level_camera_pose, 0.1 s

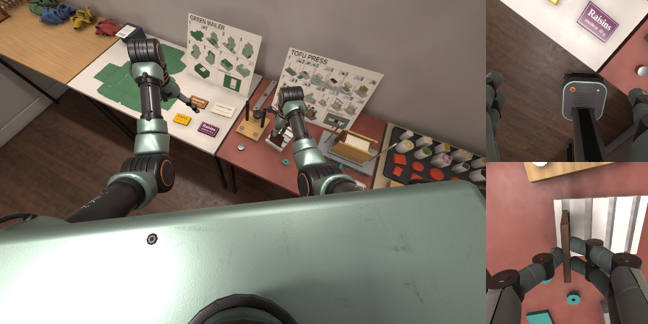R 163 726 453, 0 100 0, 62 0 79, 2, tips 0 -10 145, 12 8 147, -12 8 147. L -252 567 451, 0 100 0, 99 0 11, 126, tips 0 75 145, 12 -74 147, -12 -74 147. Base. Camera 832, 0 92 39, 100 0 0
R541682363500600500562500579002t500500500i500500500m500500500 L437642363500600500599500511126t500500500i500500500m500500500 B500500500

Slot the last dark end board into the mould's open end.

R541682363500600500562500579000t500531480i500475486m500475486
